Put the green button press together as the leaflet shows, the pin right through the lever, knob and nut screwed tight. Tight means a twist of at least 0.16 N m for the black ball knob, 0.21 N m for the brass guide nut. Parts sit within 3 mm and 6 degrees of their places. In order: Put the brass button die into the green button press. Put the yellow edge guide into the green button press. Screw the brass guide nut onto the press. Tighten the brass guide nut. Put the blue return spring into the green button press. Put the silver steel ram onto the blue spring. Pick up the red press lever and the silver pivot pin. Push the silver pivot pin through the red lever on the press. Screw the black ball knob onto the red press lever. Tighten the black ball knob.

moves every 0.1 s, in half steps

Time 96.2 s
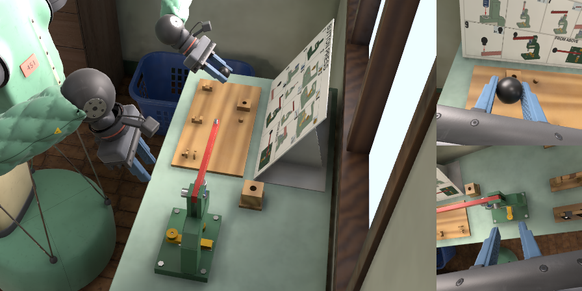C546 R472698424539592506485513402031e340689376 L515754566579553470464499407036e478701706

L488430399e563448385
L487428394498496499500e559450378
L488432399e549454383
L489428395498498499500e542452379
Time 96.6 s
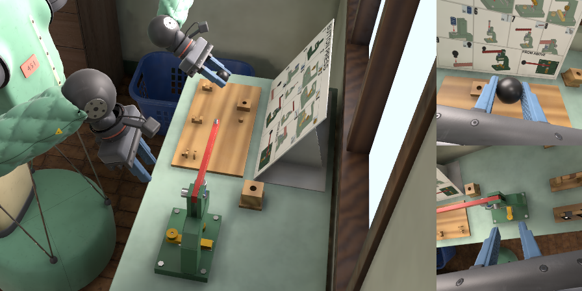C546 R472698424538592506485513402031e340688376 L513739543580553471467499406036e490689682

L489432397498498499500e534458383
L489432397498498499500e527460379
L489432397498496499500e522460381
L489432397e514462379
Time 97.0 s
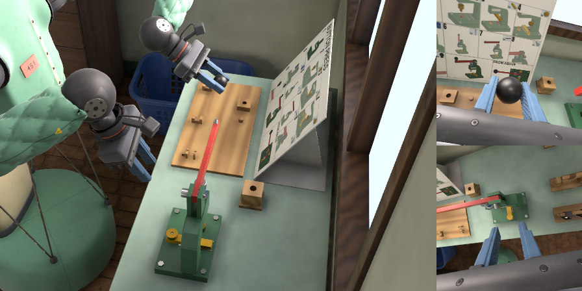C546 R472698424538592506485513402031e340688376 L511726521580553473469498405036e496679657

L489438401e508468388
L489446403498498499500e507476392
L490464414e504486399
L492478421
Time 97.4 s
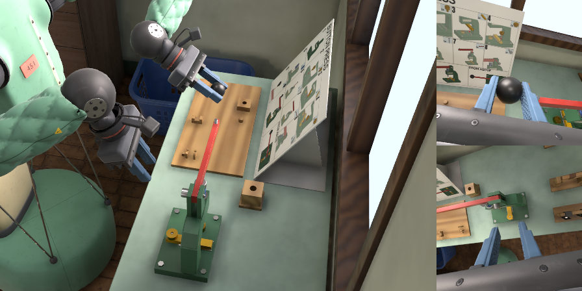C546 R472698424538592506485513402031e340688376 L509715500581553474471497404036e497672635

L496494436
L496502449
L497504468
L497504482
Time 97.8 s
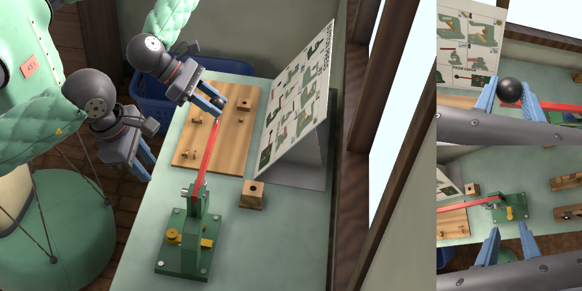C546 R472698424538592506485513402031e340688376 L509715488581553474471497404036e497673624

L497500495
L496498499
hold
hold
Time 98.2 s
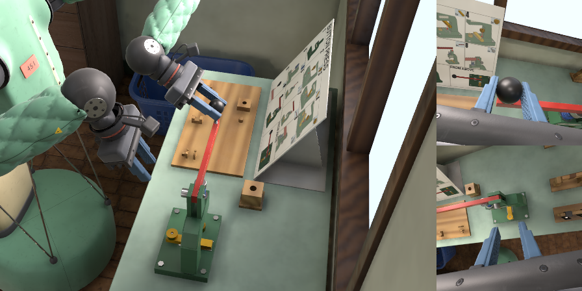C546 R472698424539592506485513402031e340688376 L508716486581553474471497404036e497673622

hold
L500500500500498500500
L499502498
L499504498
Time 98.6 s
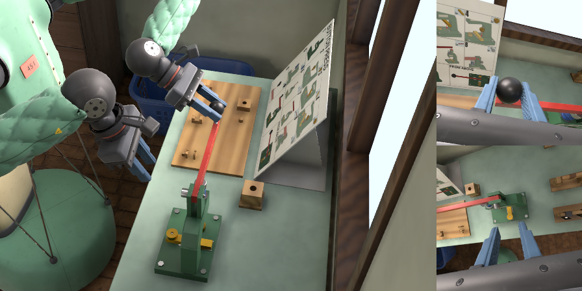C546 R472698424539592506485513402031e340688376 L508717486581553474471497404036e497674621

L498506501
L499506504
L499506504e500504492
L499506502e501504490
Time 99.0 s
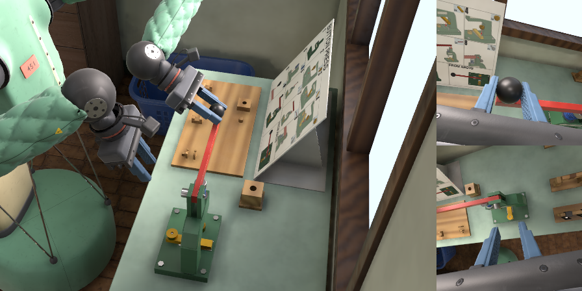C546 R472698424538592506485513402031e340688376 L509719486581553474471497404036e497674621

L498506501
L498506501
L497506503
L498504501
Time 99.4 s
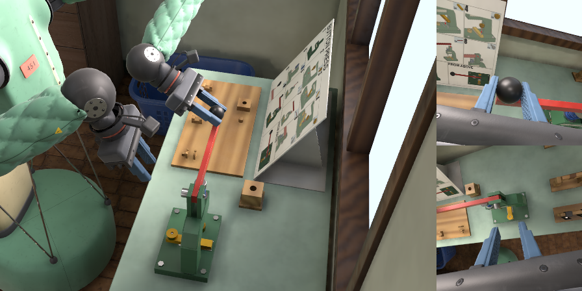C546 R472698424539592506485513402031e340688376 L509720486581552474472497404036e498675621

L498502501502500501500
L498496501
hold
hold
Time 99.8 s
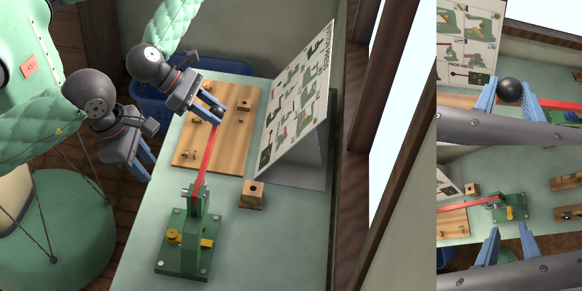C546 R472698424538592507485513402031e340688376 L509720486581553475472498404036e497674620

hold
L498498501500500500500
hold
L498498501500500500510
L498498501500502500507
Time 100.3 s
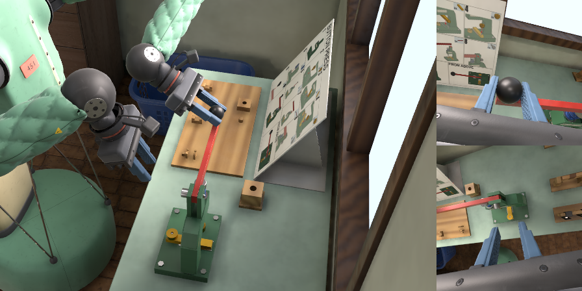C546 R472698424539592506485513402031e340688376 L509720486581553475472498404036e497674620

hold
hold
L498498499502500501500
L497496497504498501500
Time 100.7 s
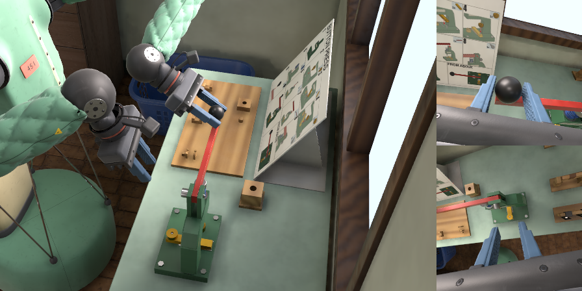C546 R472698424538592506485513402031e340688376 L508720485581553474471498404043e498675620

L512496489504498499500
L547496480
L561498484
L545498503
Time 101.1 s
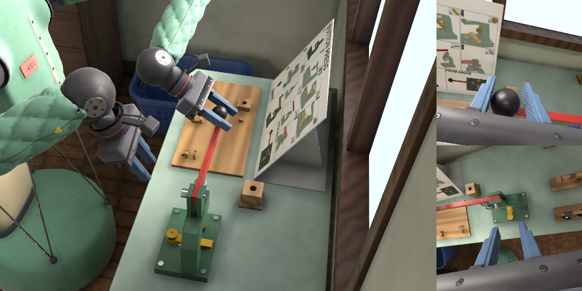C546 R472698424539592506486513402031e340688376 L516720483581554477472500404043e498676618

L500496523e502502515
L449494533e499492512
L418494532e498490501
L407496533e497492495
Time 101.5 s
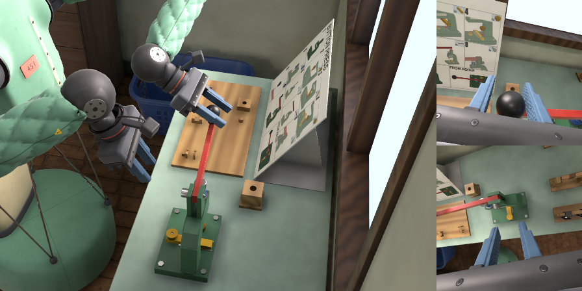C546 R472698423539592506485513402031e340688376 L509720487581553476472500404045e497674621

L424496524e497494489
L456496502
L497498480
L546500472
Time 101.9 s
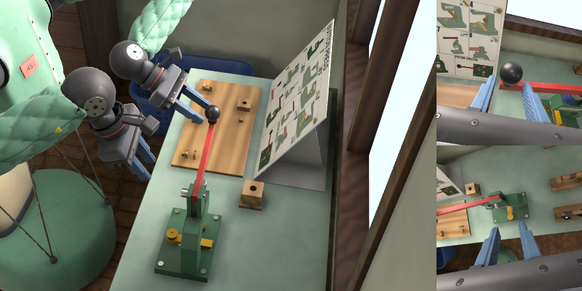C546 R472697424539592506486513402031e341688376 L500720488581553476472500404043e497672618

L577498472
L589498474e507520492
L574496482
L541496504
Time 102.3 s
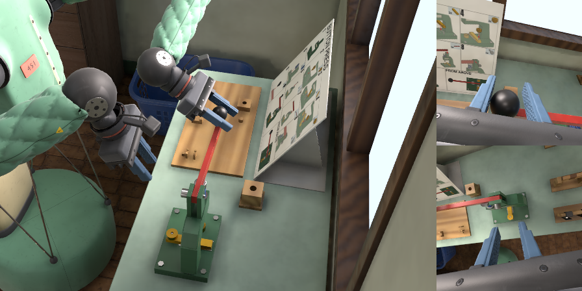C546 R472698424538592506486513402031e340688376 L517720483581554477472500404043e498675618

L497496524
L451494534
L420494533e498492501
L408496531e495486494
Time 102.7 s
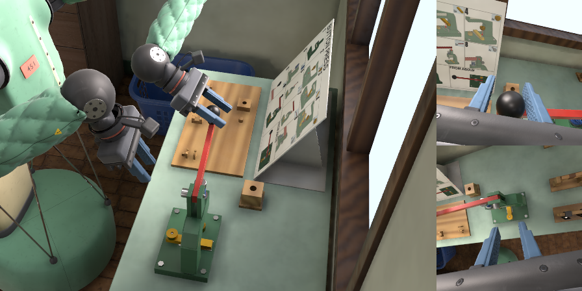C546 R472698423539592506485513402031e340688376 L509720487581553476472500404045e497674621

L422496523
L453496503
L499496481
L546500472
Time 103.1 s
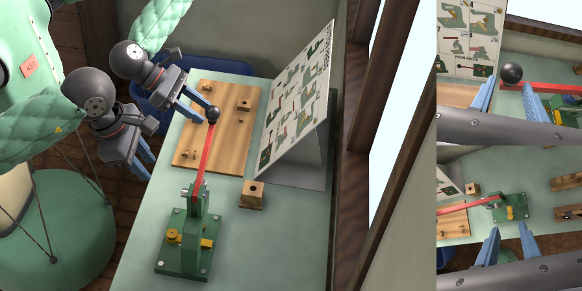C546 R472697424539592506486513402031e341688376 L499720488581553476472500404043e497672619

L577500471e507520490
L587500473e507520492
L576498483e507520498
L543498504
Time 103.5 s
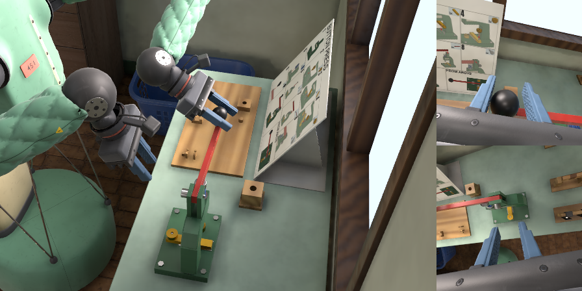C546 R472698424538592506486513402031e340688376 L516720483581554477472500404043e498675618

L500496523
L449494533
L418494532e498492501
L409496532e496490493
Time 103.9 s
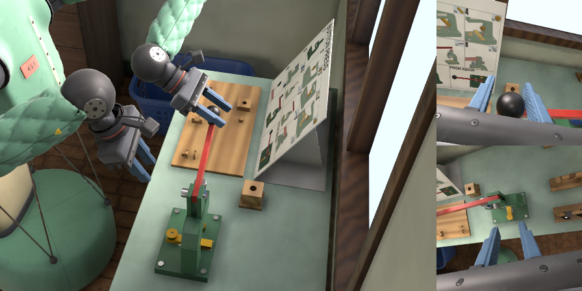C546 R472698423539592506485513402031e340688376 L509720487581553476472500404045e497674621

L422498523e498494487
L456498502e499500475
L499498481e501506469
L548498472e504516478
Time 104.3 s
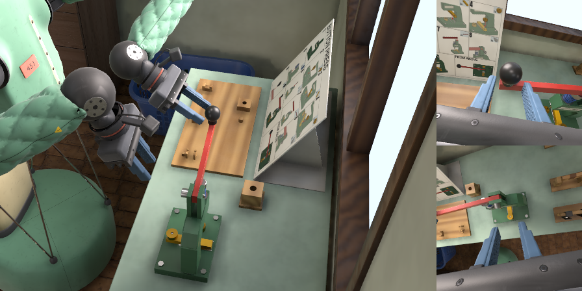C546 R472697424539592506486513402031e341688376 L500720488581553476472500404043e497672618

L577498472e507522490
L587498473e509524492
L574498482e507522496
L543498504e506516508
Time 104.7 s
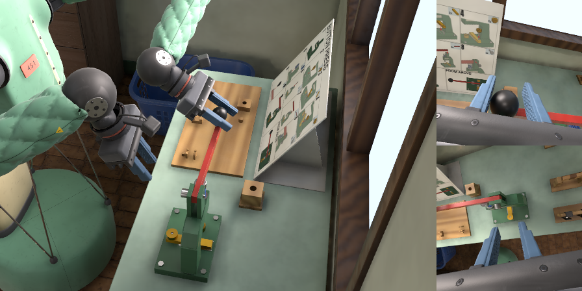C546 R472698424538592506486513402031e340688376 L515720483581554477472500404044e498675618

L499498525e503508518
L451494534e500498513
L418494532e498494499
L408496531e497492495
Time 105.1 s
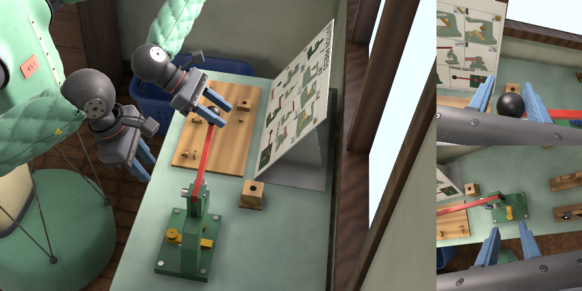C546 R472698423539592506485513402031e340688376 L509720487581553476472500404045e497674621

L422498523e497492489
L456496502e499500475
L497496482e503508470
L546500472e504514478
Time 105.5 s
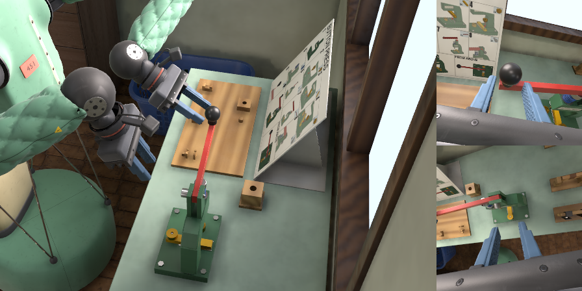C546 R472697424539592506486513402031e341688376 L500720488581553476472500404043e497672619

L579500473
L589500474
L576498481
L545498503
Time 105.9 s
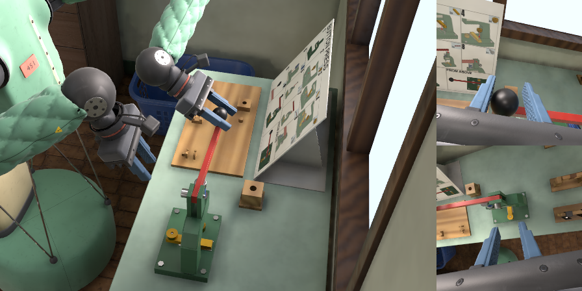C546 R472698424539592506486513402031e340688376 L516720483581554477473500404043e498675618

L502498521
L451494534e500496515
L417494534e497488503
L403494532e495488494
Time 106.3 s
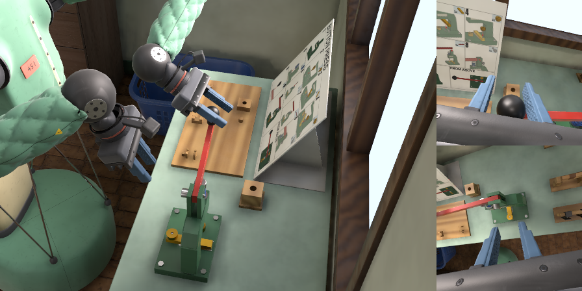C546 R472698423538592506485513402031e340688376 L510720487581553476472500404047e497674621

L414500525e498494487
L446496505
L494494484
L546500472
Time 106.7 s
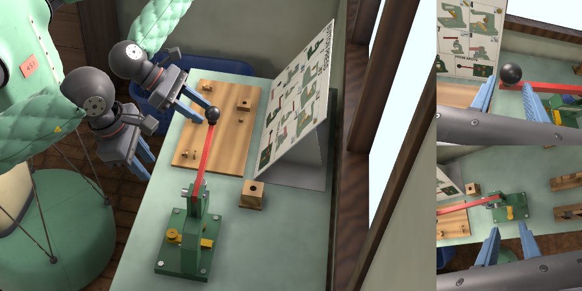C546 R472697424539592506486513402031e340688376 L499720488581553476472500404043e497672619

L564500479
L540500497
L513498506
hold
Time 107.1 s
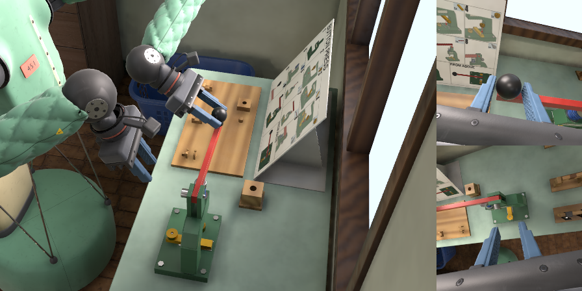C546 R473698424538592507485513402031e340688376 L509720485581554477472500404043e498674619

hold
hold
hold
hold
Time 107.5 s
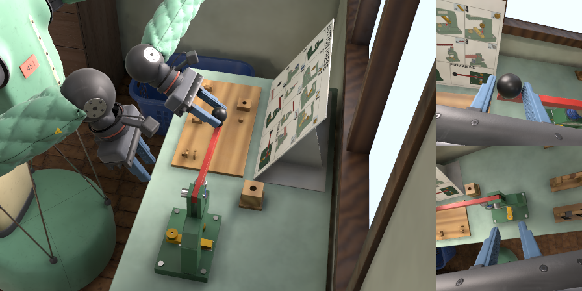C546 R472698424539592506485513402031e340688376 L508720486581553476472500404043e498674620

hold
L499496504
hold
hold
L499498502
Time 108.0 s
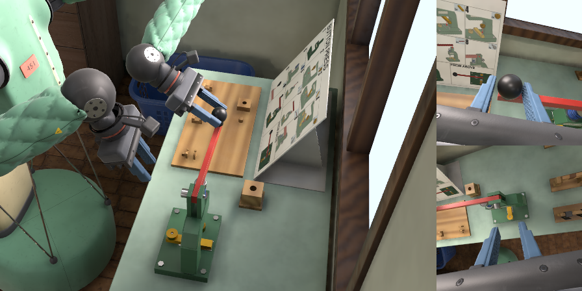C546 R472698424539592506485513402031e340688376 L509720486581553476472500404043e498674620

hold
L499498502500500500483
Le500500494
hold
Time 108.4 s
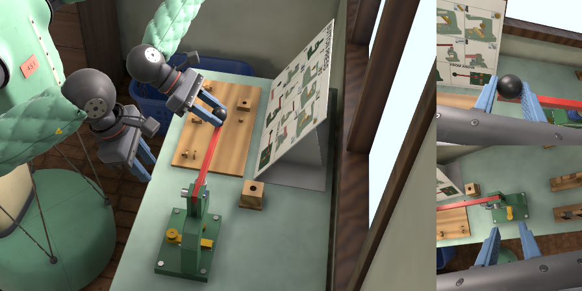C546 R472698424538592506485513402031e340688376 L509720486581553476472500404037e497674620

hold
L497496503
L491496504500506500500
L486496504500512500500
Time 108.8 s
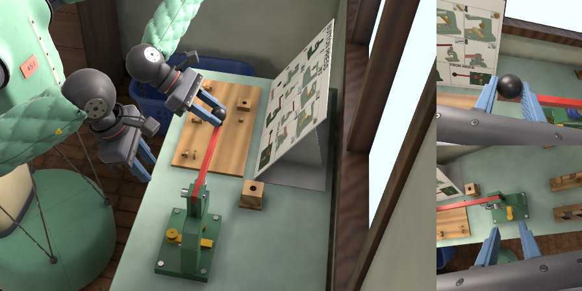C546 R472698424538592507485513402031e340688376 L508720486581553475470501405036e497674620

L486496504498522499500
L491496504498530499500
L495496503500524500500
hold
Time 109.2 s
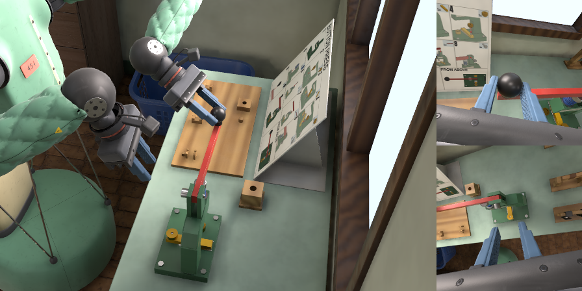C546 R472698424539592506485513402031e340688376 L507720486576553463456500410036e498676627

hold
L489496501500500500500
L486496504500496500500
hold
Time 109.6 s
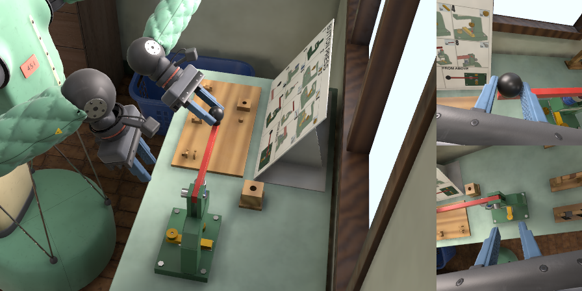C546 R472698424539592506485513402031e340688376 L506720486577553465459500409036e498675626

L493496502500500500513
hold
hold
hold
hold
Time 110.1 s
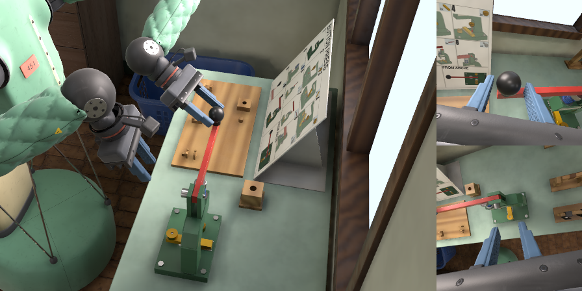C546 R472698424539592506485513402031e340688376 L506720486577553465458500409049e498675626

L494492505
L490484507
L479470515e495486503
L472460523e493478510
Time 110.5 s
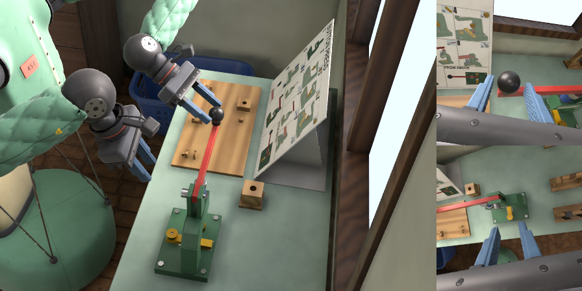C546 R472698424538592506485513402031e340688376 L504717487577553465458500409049e497673627

L465454542e492478527
L461450562e489478545
L461452582e487480565
L462458593e486484577
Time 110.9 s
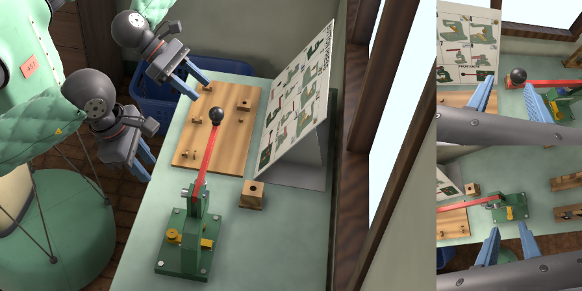C546 R472698424539592507485513402031e340688376 L496708499577553465458500409049e494667638

L467464590e486488575
L473472578e487494565
L479478556e490496547
L486486535e496502528
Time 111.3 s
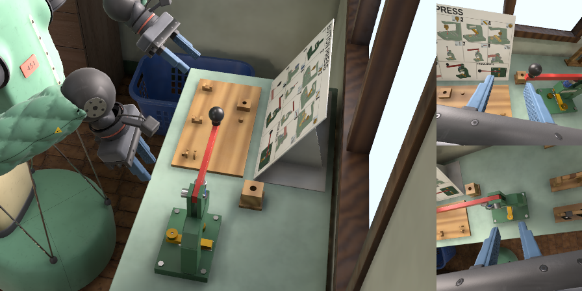C546 R472698424539592506485513402031e340688376 L490702515577553464458500409049e491664653

L493492517e501504511
Le502504499
hold
hold
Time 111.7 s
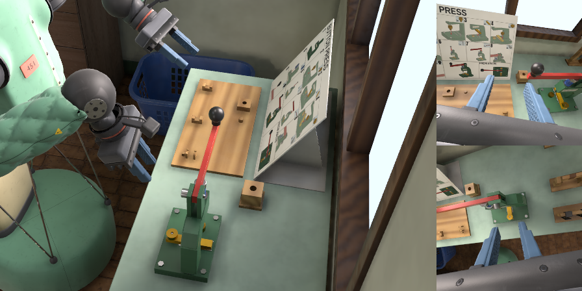C546 R472698424538592507485513402031e340688376 L490701517577553465458500409049e490664654

hold
hold
hold
hold
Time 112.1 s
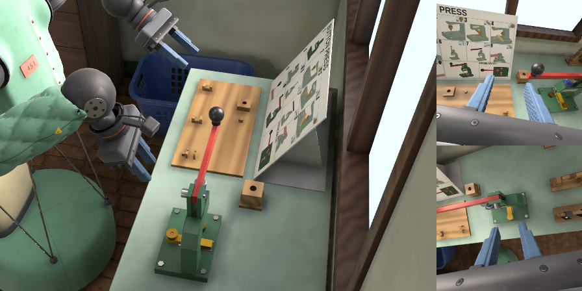C546 R472698424539592506485513402031e340688376 L490701517577553465458500409049e490664655

hold
hold
hold
hold
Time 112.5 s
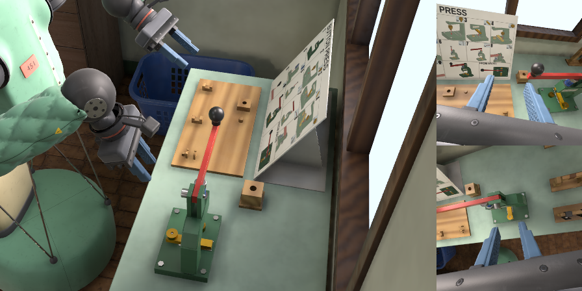C546 R472698424539592506485513402031e340688376 L490701517577553465458500409049e490664654

done
